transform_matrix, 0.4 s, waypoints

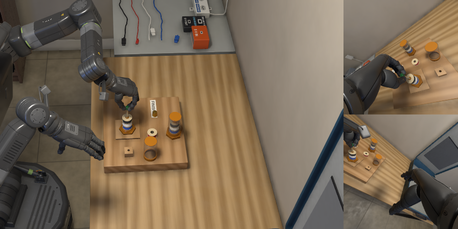R 461 -243 307, 0 0 -100, 99 17 0, 96, tips 15 -12 123, 21 106 124, 4 106 125, -13 107 122, -28 104 102. L 548 53 179, 0 1 -100, -94 -34 0, 3, tips 16 -37 124, 24 -55 125, 6 -56 125, -10 -43 56, -22 -42 51. Camera 747 -1055 1467, -2 65 -76, 99 10 5
right matrix: -0.172 0.985 0.002 0.461 0.985 0.172 0.004 -0.243 0.003 0.003 -1.000 0.307; gripper: 0.096; thumb: 0.015 -0.012 0.123; index: 0.021 0.106 0.124; middle: 0.004 0.106 0.125; ring: -0.013 0.107 0.122; little: -0.028 0.104 0.102
left matrix: 0.343 -0.939 -0.001 0.548 -0.939 -0.343 0.014 0.053 -0.014 -0.004 -1.000 0.179; gripper: 0.003; thumb: 0.016 -0.037 0.124; index: 0.024 -0.055 0.125; middle: 0.006 -0.056 0.125; ring: -0.010 -0.043 0.056; little: -0.022 -0.042 0.051

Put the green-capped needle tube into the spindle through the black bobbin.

right matrix: -0.173 0.985 0.002 0.461 0.985 0.173 0.003 -0.243 0.003 0.003 -1.000 0.307
left matrix: 0.347 -0.938 -0.003 0.548 -0.938 -0.347 0.001 0.053 -0.002 0.002 -1.000 0.173; gripper: 0.000; thumb: 0.016 -0.048 0.120; index: 0.023 -0.050 0.123; middle: 0.006 -0.050 0.123; ring: -0.010 -0.041 0.056; little: -0.021 -0.041 0.052
